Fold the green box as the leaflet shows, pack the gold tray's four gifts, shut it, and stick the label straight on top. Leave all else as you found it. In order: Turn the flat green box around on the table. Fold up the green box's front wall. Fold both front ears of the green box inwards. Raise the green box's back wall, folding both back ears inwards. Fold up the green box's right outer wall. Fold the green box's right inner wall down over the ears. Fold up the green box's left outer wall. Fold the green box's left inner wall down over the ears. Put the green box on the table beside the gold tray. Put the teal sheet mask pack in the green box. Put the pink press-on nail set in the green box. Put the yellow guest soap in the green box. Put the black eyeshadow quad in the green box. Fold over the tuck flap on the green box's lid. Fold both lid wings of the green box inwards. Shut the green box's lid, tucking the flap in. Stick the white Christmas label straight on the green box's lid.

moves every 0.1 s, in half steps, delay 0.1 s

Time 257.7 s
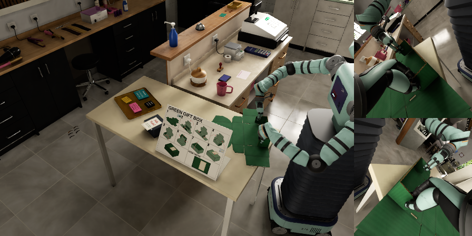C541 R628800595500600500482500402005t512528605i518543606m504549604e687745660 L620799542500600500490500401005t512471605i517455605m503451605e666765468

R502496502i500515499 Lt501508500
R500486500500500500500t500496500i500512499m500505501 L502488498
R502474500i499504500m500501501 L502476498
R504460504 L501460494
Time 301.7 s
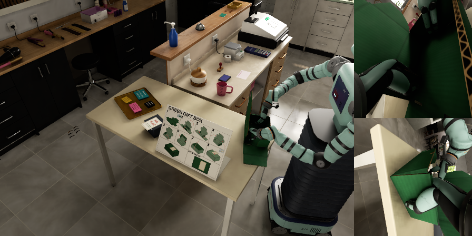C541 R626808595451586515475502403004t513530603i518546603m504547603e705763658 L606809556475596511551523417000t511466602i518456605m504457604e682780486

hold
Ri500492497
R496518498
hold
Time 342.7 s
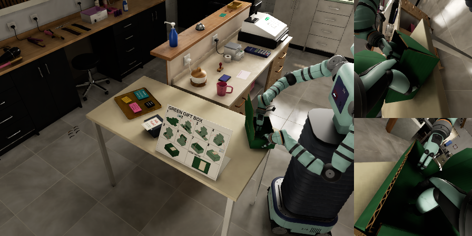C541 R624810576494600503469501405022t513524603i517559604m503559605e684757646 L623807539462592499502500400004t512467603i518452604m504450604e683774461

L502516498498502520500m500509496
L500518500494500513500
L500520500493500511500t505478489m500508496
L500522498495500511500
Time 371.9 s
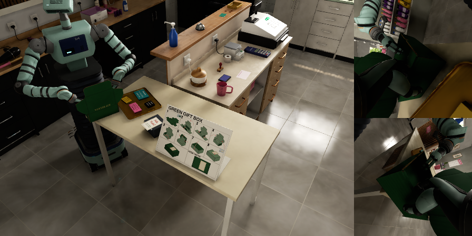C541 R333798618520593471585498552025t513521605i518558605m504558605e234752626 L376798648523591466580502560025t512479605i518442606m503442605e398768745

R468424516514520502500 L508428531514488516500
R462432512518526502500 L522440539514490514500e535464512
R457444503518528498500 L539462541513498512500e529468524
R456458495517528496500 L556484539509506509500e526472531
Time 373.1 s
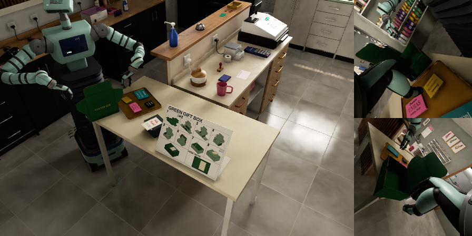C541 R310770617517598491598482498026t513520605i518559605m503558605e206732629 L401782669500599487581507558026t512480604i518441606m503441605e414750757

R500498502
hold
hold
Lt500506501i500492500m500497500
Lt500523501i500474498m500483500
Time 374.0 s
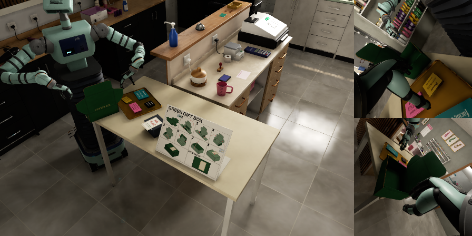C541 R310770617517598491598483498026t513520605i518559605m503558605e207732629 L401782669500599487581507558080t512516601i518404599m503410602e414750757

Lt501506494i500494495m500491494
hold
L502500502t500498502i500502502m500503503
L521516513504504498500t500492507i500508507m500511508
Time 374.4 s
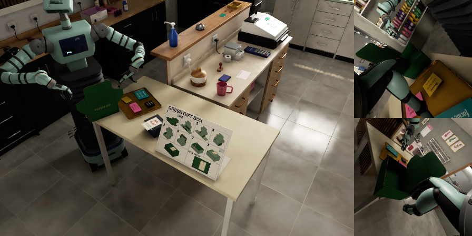C541 R310770617517598491598483498026t513520605i518559605m503558605e207732629 L401782669500599487581507558080t513531590i518390590m503391592e414750757

L544532523508508499500t500489509i500512509m500512509
L562546534512512499500t500490507i500512509m500511507
L572556539514514500500i500506504m500505503
L566552536512512499500t500496502i500506503m500503502
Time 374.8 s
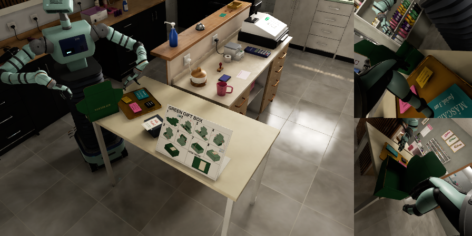C541 R309770617517598491598483498026t513520605i518559605m503558605e207732629 L410789673500600493584504554080t513521598i518401599m503403601e414750757

L551538528510508499500m500501500
L528518517t500500499i500507503m500504501
L507504507502502498500t500505497i500501501m500501500
Lt500498501i500499500
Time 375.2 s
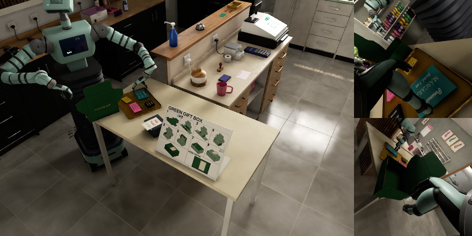C541 R310770617517598491598483498026t513520605i518559605m503558605e207732629 L421798680499600500588501548080t513517600i518407602m503406603e414749754

Lt500491504i500503501m500502501
L500500502t500499500i500501500m500500501
L502518502t500499501m500500501
L500536502t500496502i500501501m500501500
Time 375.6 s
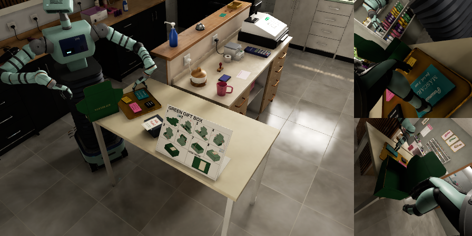C541 R310770617517598491598483498026t513520605i518559605m503558605e207732629 L421799680500600500588500548080t513513601i517410603m503408603e414749754

L500540502t500490503i500504502m500502500
L500534504t500499500i500499500m501500500
L498524504t500503499m500499500
L498516502
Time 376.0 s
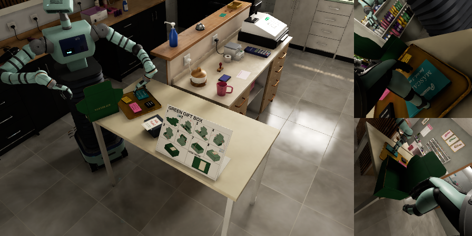C541 R310770617517598491598483498026t513520605i518559605m503558605e207732629 L422807680499600500588500548080t513509603i517411604m503408604e412753752

hold
L500500502
Lt500498501i500503501m500502501
Lt500495502i500505502m500504502
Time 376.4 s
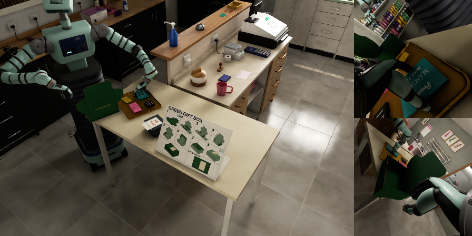C541 R310770617517598491598483498026t513520605i518559605m503558605e207732629 L422810680500600500588500548080t513513602i518408603m503408604e411754752

Lm500505501
Lt500496501m500505500
Lt500502499i500497499m500505500
Lm500501500
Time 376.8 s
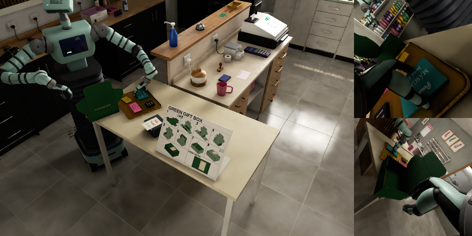C541 R310770617517598491598483498026t513520605i518559605m503558605e207732629 L422810680500600500588500548080t513509603i518412604m503413605e411754752

Lt500497501i500501500m500501501
Lt500492503i500505502m500503501
Lt500489503i500507502m500504501
Lm500505500
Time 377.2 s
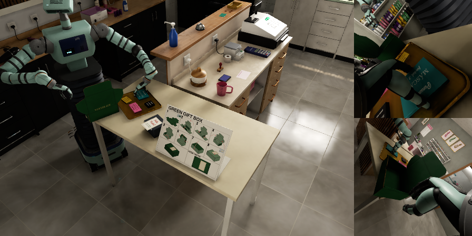C541 R310770617517598491598483498026t513520605i518559605m503558605e207732629 L422809680500600500588500548080t513509604i518412605m503414605e411754752

Lt500488503i500507502m500507500
Li500506502m500507500
hold
L498496500
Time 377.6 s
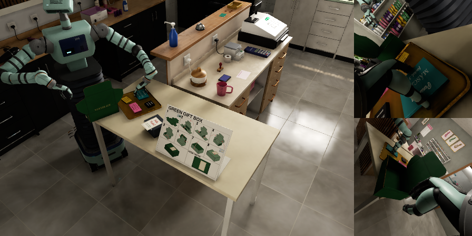C541 R310770617517598491598483498026t513520605i518559605m503558605e207732629 L422809680500600500588500548080t513509604i518413605m503415605e411754752

L498482500
L494462497
L478446485500498500500
L455440471
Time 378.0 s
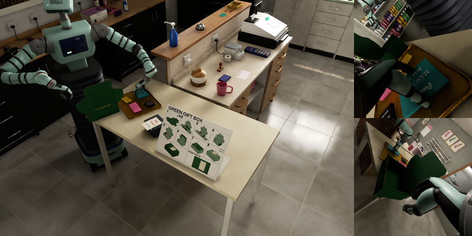C541 R310770617517598491598483498026t513520605i518559605m503558605e207732629 L421804679500600500588500548080t513509604i518414605m503415605e412753753

L436438458500496500500
L427440449e499496472
L426444447500496500500
L424446445
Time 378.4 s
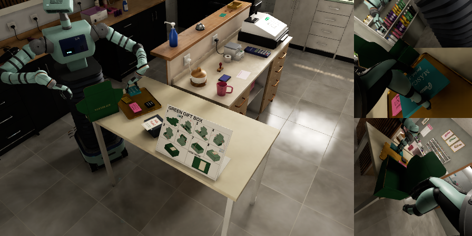C541 R310770617517598491598483498026t513520605i518559605m503558605e207732629 L407792669501600501586499550080t513509604i518414605m503415605e414750750

L420460444498496502500
L416476444
L412488443500498502500
L410494443500498500500
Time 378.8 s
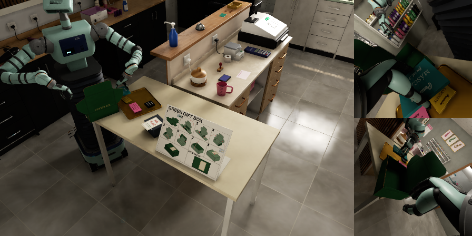C541 R310770617517598491598483498026t513520605i518559605m503558605e207732629 L389785656500600501585499552080t513509604i518414605m503415605e412750739

L410496443498498500500
L410496443e459516435
L410496443498498502500e456514432
L412498445e455508434
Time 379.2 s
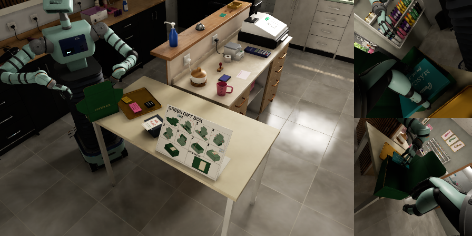C541 R309770617517598491598483498026t513520605i518559605m503558605e207732629 L369785643500600501585499553080t513509604i518414605m503415605e406752725

L429512453500498500500e456510446
L450528466
L470546478498498500500
L489560489
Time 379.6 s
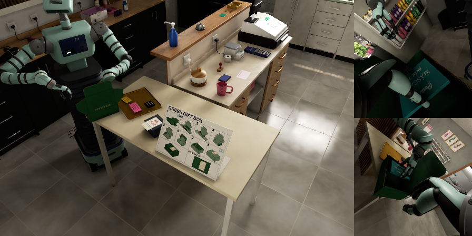C541 R309770617517598491598483498026t513520605i518559605m503558605e207732629 L355789633500600501584499554080t513509604i518414605m503415605e396754713

L500566496
L502564500
L502554502
L502542502
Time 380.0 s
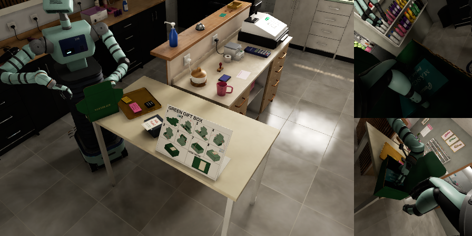C541 R309770617517598491598483498026t513520605i518559605m503558605e207732629 L354804631500600501584500555080t513509604i518414605m503415605e390760713

L502528502
L500516504
L502506504
hold
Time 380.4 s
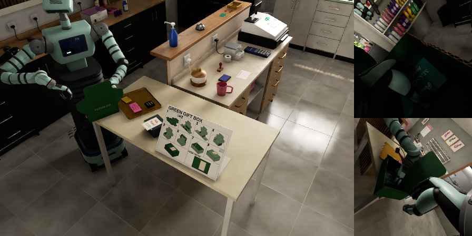C541 R309770617517598491598483498026t513520605i518559605m503558605e207732629 L354810631500600500584500555080t513509604i518414605m503415605e388762713

Li499505501
hold
L500498502
hold
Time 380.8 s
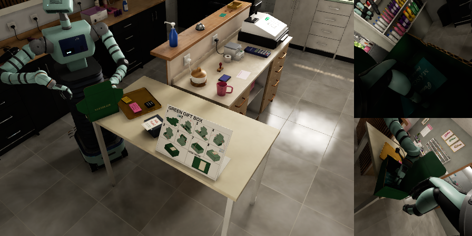C541 R309770617517598491598483498026t513520605i518559605m503558605e207732629 L355810631500600500584500555080t513509604i517414605m503415605e388762713

hold
hold
L500496502
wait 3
Li500504501
L502498504t499495501i500502500m500503500
L504500504t500501500i500499500m500499500
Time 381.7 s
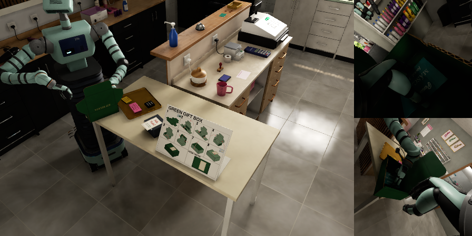C541 R309770617517598491598483498026t513520605i518559605m503558605e207732629 L354810631500600500584499555080t513509604i517414605m503415605e388762713

hold
Lt500501500i500499500m500499500
Lt500502499i500499500m500498500
Lt500503498i500498499m500497500
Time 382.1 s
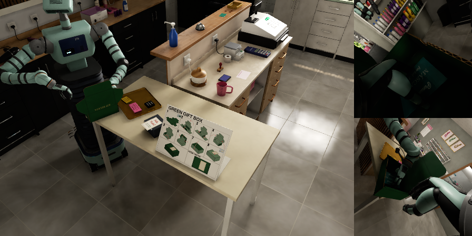C541 R309770617517598491598483498026t513520605i518559605m503558605e207732629 L355810631500600500584500555080t513511603i517411604m503413605e388762713

Lt500504498i500496498m500493499
Lt500502499i501495497m500493498
Lt499500500i501495497m500497499
Lt500499500i501496496
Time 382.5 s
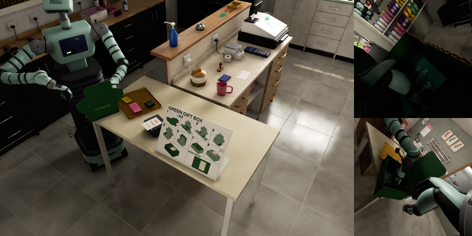C541 R309770617517598491598483498026t513520605i518559605m503558605e207732629 L355810631500600500584500555080t513514601i517409604m503406604e388762713

Li500498498
Lt500500501i500500499
Li500500501
Lt500501500
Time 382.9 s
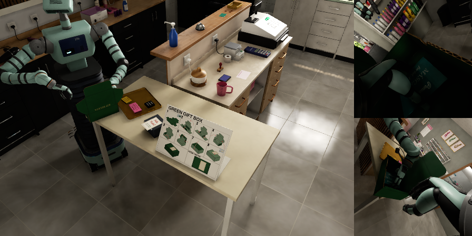C541 R309770617517598491598483498026t513520605i518559605m503558605e207732629 L355810631500600500584500555080t513513602i518407602m503407604e388762713

Lt500500499
L500496502
L500482504
L500458504
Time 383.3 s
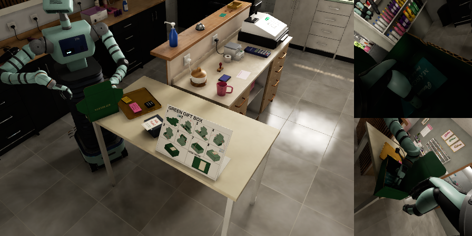C541 R309770617517598491598483498026t513520605i518559605m503558605e207732629 L355809631500600500584500555080t513513601i518408603m503407604e388762713

L499434506
L499416508
L506412515
L521414527498502500500
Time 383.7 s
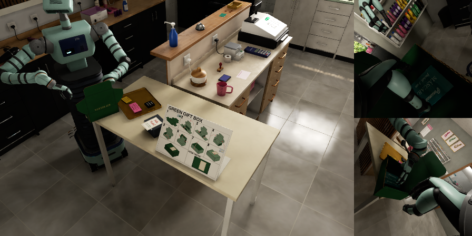C541 R309770617517598491598483498026t513520605i518559605m503558605e207732629 L355795632501600500584499555080t513513601i518408603m503407604e393758713

L543438543496502498500
L570470555493502495500
L587490563489504495500
L593498565487504492500e537506583
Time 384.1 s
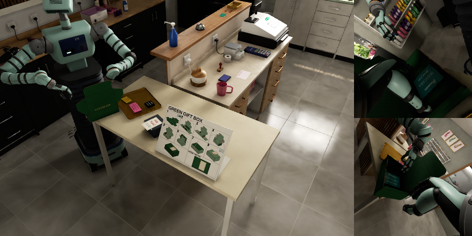C541 R309770617517598491598483498026t513520605i518559605m503558605e207732629 L366784641504600495584500554080t513513601i518408603m503407604e403753721

L593502563487504492500e528506584
L593502563489502493500t500501500i500501500m500502500e526500584
L592502559489502493500t500497502i500507502m500507501
L589504551489504493500t500491503i500511502m500512501
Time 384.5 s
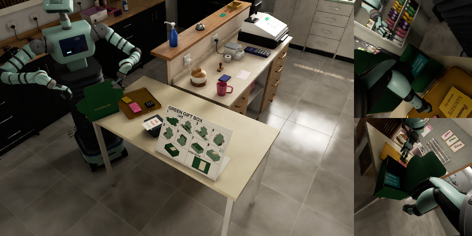C541 R310770617517598491598483498026t513520605i518559605m503558605e207732629 L386784655509598485586500552080t513513601i518409603m503408604e410754740

L582514518493502493500t500490503
L572528472496500496500i500504501m500501501
L566538437498500498500t500500501i500504501m500500501
L562542423t500497500i500501500m500502500
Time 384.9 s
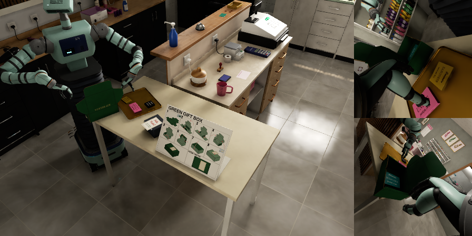C541 R310770618517598491598483498026t513520605i518559605m503558605e207732629 L404789655512597480586500550074t513504604i518419605m503416605e412753746

L551538427
L541530442
L526518465
hold
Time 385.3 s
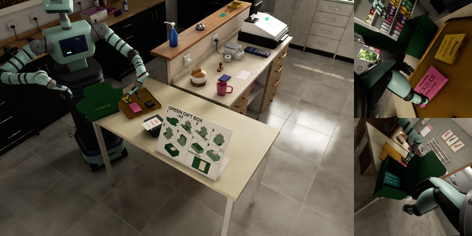C541 R310770617517598491598483498026t513520605i518559605m503558605e207732629 L415797640511597480586500550069t513502604i518420605m503419605e407752728

L498498498498500498500
L498496502
Li500501500m500501500
L498510500
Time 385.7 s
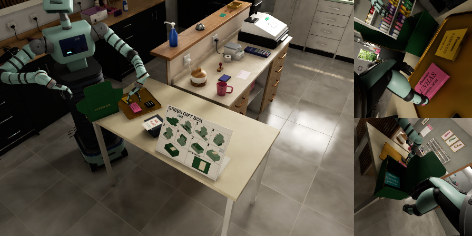C541 R309770618517598491598483498026t513520605i518559605m503558605e206732629 L416798640512597479586500550069t513501604i518420605m503419605e407752726

L494530497500498500500
L494540499
L496538502
L498530502
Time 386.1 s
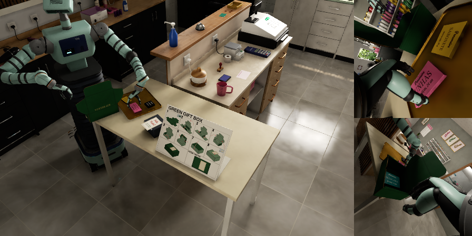C541 R310770617517598491598483498026t513520605i518559605m503558605e207732629 L415805639512597479586500551069t513501604i518420605m503420605e405754724

L498520502
L500510502
hold
hold
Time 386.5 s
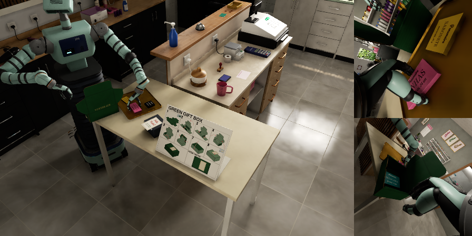C541 R309770617517598491598483498026t513520605i518559605m503558605e207732629 L415809639512597479586500551069t513501604i518420605m503420605e403755723

Lt500496500i500504500m500504500
Lt500495500i500506500m500505500
Lt500495500i500506500m500505500
Lt500495500i500506500m500505500
Lt500495500i500506500m500505500
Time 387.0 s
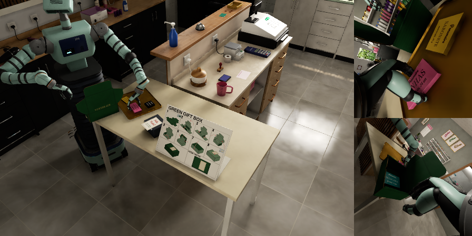C541 R309770617517598491598483498026t513520605i518559605m503558605e207732629 L415809639512597479586500551058t513497604i518427605m503425605e403755723

Lt500495500i500506500m500505500
Lt499500500i500500501m500505500
Lt500498500i500501500m501500500
Lt500493500i500504500m501500500
Lt501488500i500507500m500501500
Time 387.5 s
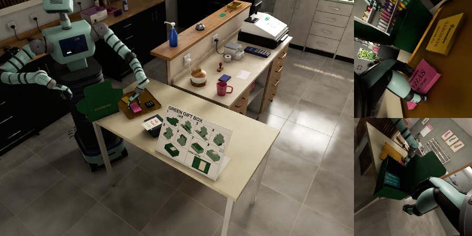C541 R309770617517598491598483498026t513520605i518559605m503558605e207732629 L415809639512597479586500551054t513496604i518429606m503429605e403755723

Lt501487500i500508500m500504500
hold
hold
L497480506m500504499
L497460508
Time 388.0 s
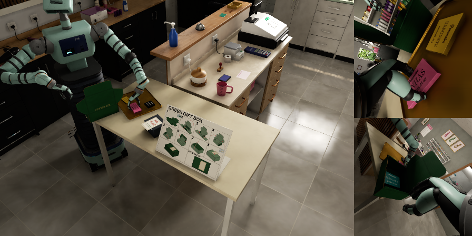C541 R309770617517598491598483498026t513520605i518559605m503558605e207732629 L415809639512597479586500551052t513493605i518429606m504429606e403755723

L497442508
L492430513
L478434532
L464446552
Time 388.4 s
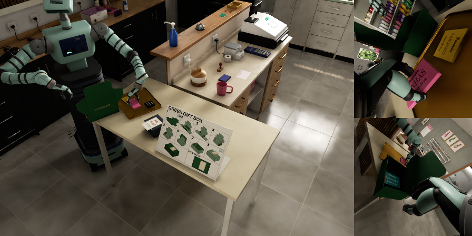C541 R310770617517598491598483498026t513520605i518559605m503558605e207732629 L414798640513597479586500551051t513494605i518430606m504429605e407753728

L451458571
L440464580500498502500
L435468571
L430474550e501506544
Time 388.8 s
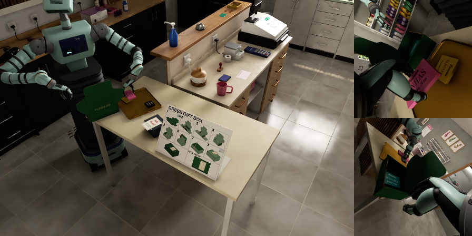C541 R310770617517598491598483498026t513520605i518559605m503558605e207732629 L404788654513597479585499552051t513494605i518430606m504429605e411753744

L421484505502500502500e491512495
L412494461502498502500e484516452
L408496443e476518431
L409496439500498500500
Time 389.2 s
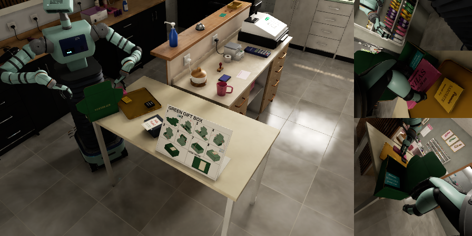C541 R310770618517598491598483498026t513520605i518559605m503558605e207732629 L387785656513597480585500553051t513494605i518430606m504429605e410755745

L408496441500496500500
L410496443
L412498445498498500500
L420504448e449516436
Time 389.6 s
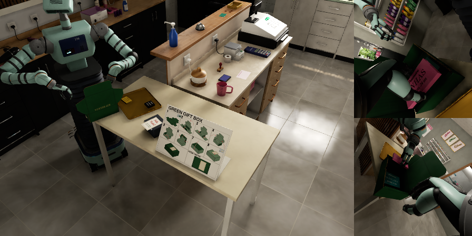C541 R309770617517598491598483498026t513520605i518559605m503558605e207732629 L367785642514597481584499555051t513494605i518430606m504429605e403758729

L446526461498498502500
L473550477
L491562489
L498564496
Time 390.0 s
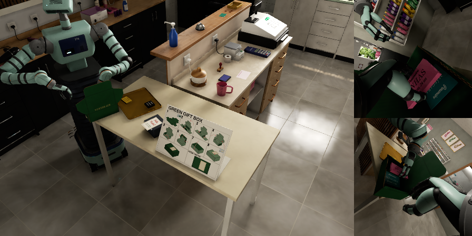C541 R309770617517598491598483498026t513520605i518559605m503558605e207732629 L354791633514597481583499556051t513494605i518430606m504429605e394762719

L502556500
L502544502
L500528502
L500518502
